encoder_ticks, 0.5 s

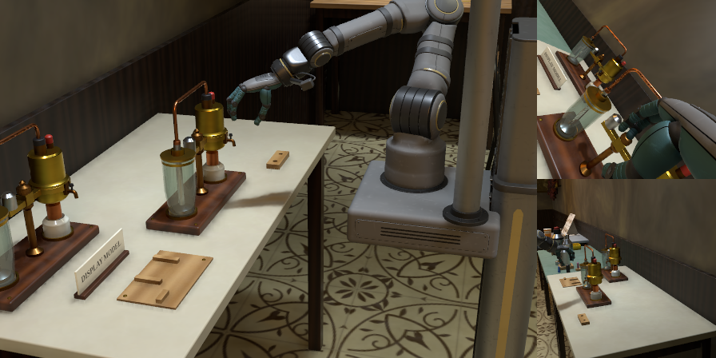R joints 104 52 118 140 -79 26 41, 433 58 221, 29 13 -95, 87 37 32, 41, tips 12 13 104, 20 66 106, 5 66 106. Torso joints 521. Base. Camera -73 1490 733, 28 -87 -40, -96 -29 -3
3234,2641,3390,3644,1149,2344,2511,41,12,13,104,20,66,106,5,66,106,521,0,0,2048

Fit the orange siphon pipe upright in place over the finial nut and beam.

done
